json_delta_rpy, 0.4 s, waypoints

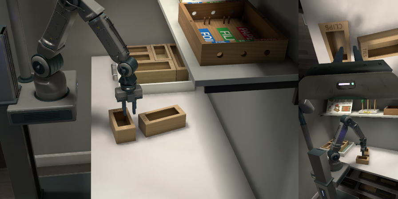R 411 -207 100, 0 0 -100, 99 15 0, 31. Base. Camera 311 -1648 1081, 11 84 -54, 99 -13 0

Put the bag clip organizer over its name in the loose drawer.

{"arm": {"position": {"x": 0.0, "y": -1.0, "z": -31.6}, "rotation": {"roll": 0.1, "pitch": 0.5, "yaw": 0.5}}}
